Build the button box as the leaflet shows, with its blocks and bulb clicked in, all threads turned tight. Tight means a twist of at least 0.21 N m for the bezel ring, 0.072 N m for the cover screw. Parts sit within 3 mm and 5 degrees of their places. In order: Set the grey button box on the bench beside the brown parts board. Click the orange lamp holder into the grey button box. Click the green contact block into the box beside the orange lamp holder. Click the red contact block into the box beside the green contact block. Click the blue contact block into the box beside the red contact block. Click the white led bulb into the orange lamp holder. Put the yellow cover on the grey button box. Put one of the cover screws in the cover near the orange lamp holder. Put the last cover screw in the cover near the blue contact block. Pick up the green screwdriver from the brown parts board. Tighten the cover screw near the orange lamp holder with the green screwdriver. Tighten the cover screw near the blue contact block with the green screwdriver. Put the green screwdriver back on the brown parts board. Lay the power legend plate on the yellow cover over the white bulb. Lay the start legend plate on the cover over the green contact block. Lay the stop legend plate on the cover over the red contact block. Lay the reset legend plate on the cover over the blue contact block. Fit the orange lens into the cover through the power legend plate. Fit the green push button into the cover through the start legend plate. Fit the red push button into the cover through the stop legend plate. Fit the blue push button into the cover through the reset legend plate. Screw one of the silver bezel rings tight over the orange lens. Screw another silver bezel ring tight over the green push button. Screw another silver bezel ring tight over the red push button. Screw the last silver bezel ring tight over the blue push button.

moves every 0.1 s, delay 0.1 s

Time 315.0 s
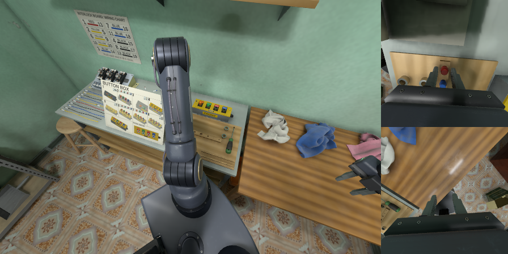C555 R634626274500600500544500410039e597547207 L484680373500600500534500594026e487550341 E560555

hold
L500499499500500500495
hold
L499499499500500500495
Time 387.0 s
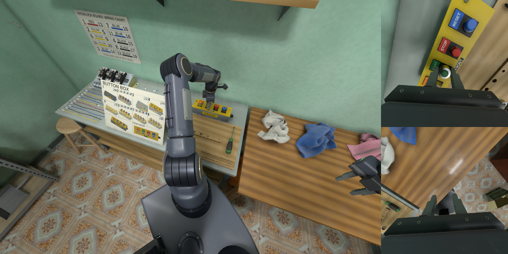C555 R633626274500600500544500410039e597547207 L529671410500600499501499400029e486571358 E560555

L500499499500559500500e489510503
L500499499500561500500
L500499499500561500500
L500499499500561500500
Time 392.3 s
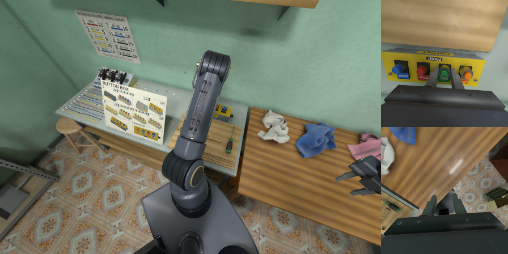C555 R633626274500600500544500410039e597547207 L529671410500600500406500534029e518563349 E560555

L499499498500560500500
L499499498500561500500
L499499499500560500500
L499499499500562500500
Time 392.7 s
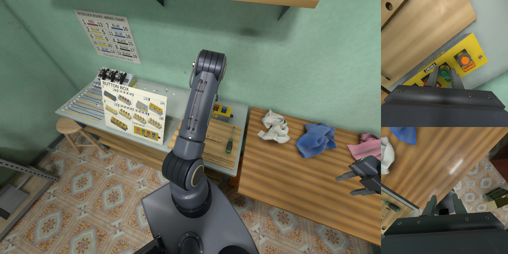C555 R633626274500600500544500410039e597547207 L529671410500600500463500593029e515563349 E560555

L499499499500562500500
L499499499500561500500
L499499499500560500500
L499499499500560500500
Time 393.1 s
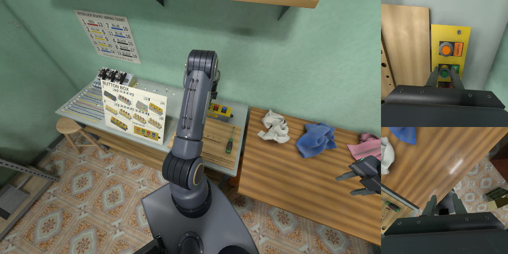C555 R633626274500600500544500410039e597547207 L529671410500600501547499588029e509563351 E560555

L499499499500560500500
L499499499500560500500e483505506
L499499499500560500500
L499499499500560500500
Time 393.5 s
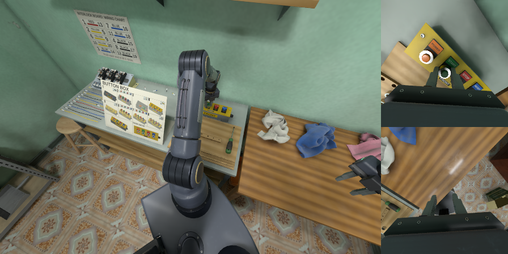C555 R633626274500600500544500410039e597547207 L529671410501600500597499522029e502564353 E560555

L499499499500560500500
L499499499500560500500
L499499499500561500500
L500499499500560500500
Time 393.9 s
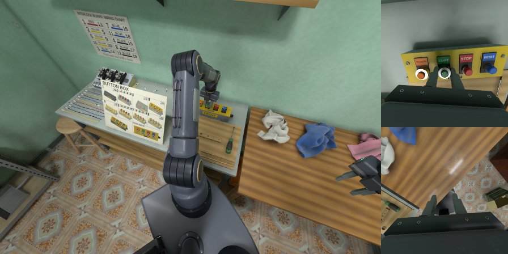C555 R633626274500600500544500410039e597547207 L529671410501600500581499441029e496566355 E560555

L500499499500560500500
L500499499500560500500e487508505
L500499499500559500500
L499499499500561500500
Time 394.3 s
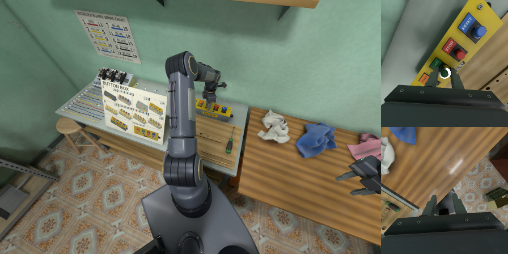C555 R633626274500600500544500410039e597547207 L529671410500600499510499401029e492568356 E560555

L499499499500561500500
L500499499500559500500
L500499499500559500500
L500499499500560500500e488510504
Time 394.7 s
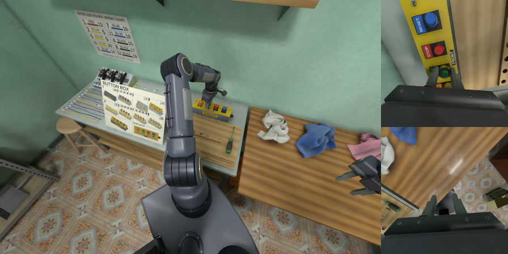C555 R633626274500600500544500410039e597547207 L529671410500600500431500427029e487571358 E560555

L500499499500561500500
L499499499500560500500e487512504
L499499498500560500500
L499499498500556500500
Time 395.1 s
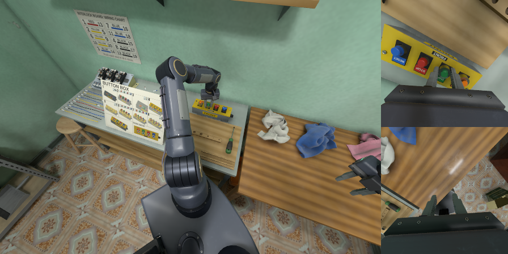C555 R633626274500600500544500410039e597547207 L529671410500600500400500494029e482575359 E560555

L500499498500536500500
L500499498500515500500
hold
hold
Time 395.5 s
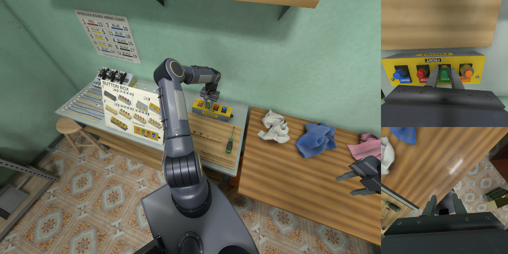C555 R634626274500600500544500410039e597547207 L529671410500600500411500546029e480577360 E560555

L500500499500509500500
L499502499500517500500
L499502499500514500500
hold
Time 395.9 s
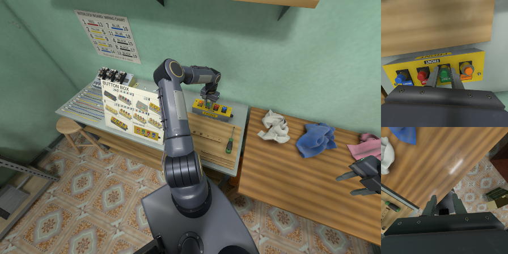C555 R634626274500600500544500410039e597547207 L529671410500600500418500557029e479577360 E560555

hold
L500501498e498504501
L500499498500501500510
L500499498500501500509
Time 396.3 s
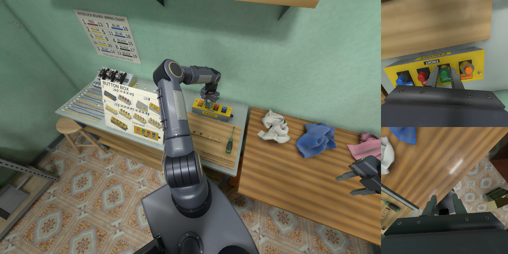C555 R634626274500600500544500410039e597547207 L529671410500600500419500559029e479578360 E560555

hold
hold
hold
hold
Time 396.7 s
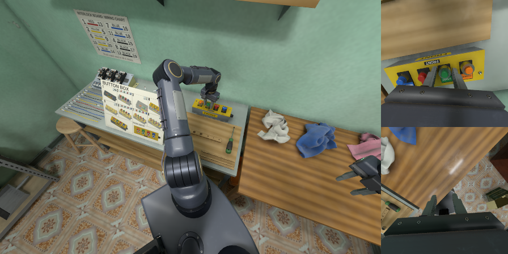C555 R634626274500600500544500410039e597547207 L529671409500600500419500559038e478578360 E560555

hold
hold
L499489499
L498478498500499500500
L495466493500491500500
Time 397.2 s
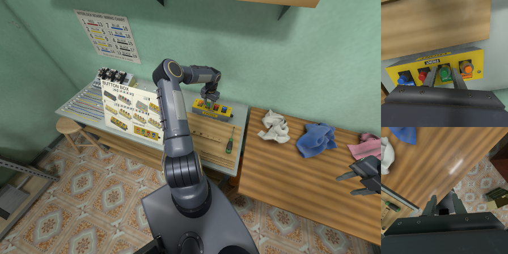C555 R634626274500600500544500410039e597547207 L529668409500600500420500559038e478577360 E560555

L492462487500481500500
L487469481501471500500
L484481476500464500504
L482492474500460500500
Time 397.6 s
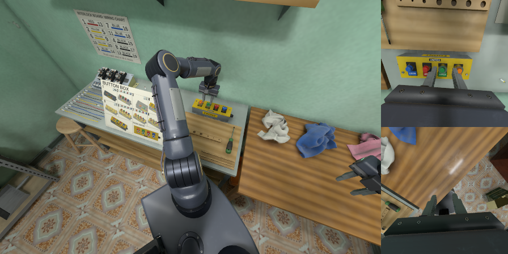C555 R634626274500600500544500410039e597547207 L525656404500600501406499533038e476566353 E560555

L481496473500458500500
L480498471500455500500
L479499469500453500500e496478478
L479499469500452500500
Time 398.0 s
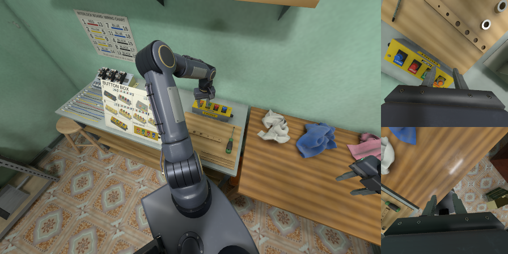C555 R634626274500600500544500410039e597547207 L517654393500600500404500472042e474555344 E560555

L478499468500451500500
L479499468500451499500
L479499469500452499500
L478499468499451500500
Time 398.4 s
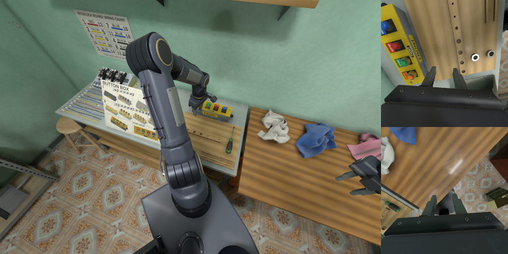C555 R634626274500600500544500410039e597547207 L509655380500600501444501417042e474546333 E560555

L478499469499452500500
L479499469500452500500
L480500471500455500500
L481502472500457500500
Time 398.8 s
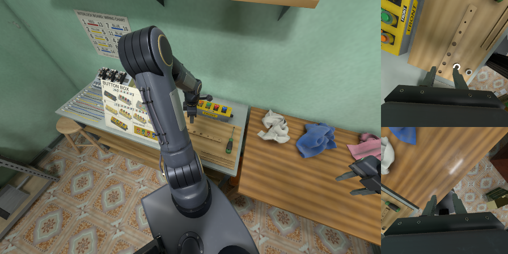C555 R634626274500600500544500410039e597547207 L501655370500600500501500400042e476539322 E560555

L482507474499460500500
L484517477499464500500
L486528481500470500500
L492533488500482500500
